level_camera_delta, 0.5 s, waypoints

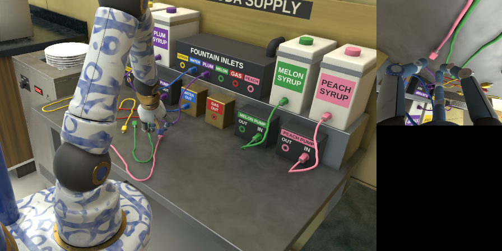R -92 585 1026, 4 85 52, -99 -4 13, 21, tips 0 -35 147, 9 5 147, -8 5 146. Base. Camera 648, 2 49 87, 100 -4 0

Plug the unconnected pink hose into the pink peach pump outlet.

R504518509499502501500i501500500m500500500 B500500500
